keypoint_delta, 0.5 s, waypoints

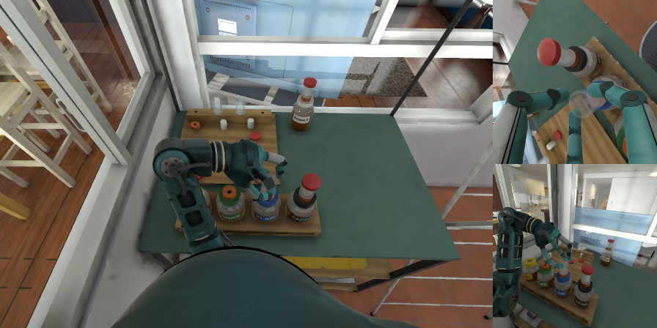R 62 481 294, 61 78 13, -76 62 -17, 32, tips 0 -17 149, 24 14 152, -24 14 152. Base. Head -8 55. Camera 714, 0 82 57, 100 0 0

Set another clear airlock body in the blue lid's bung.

R501501500510493503485512497t500483503i505503500m494503500 B500500500 E501500
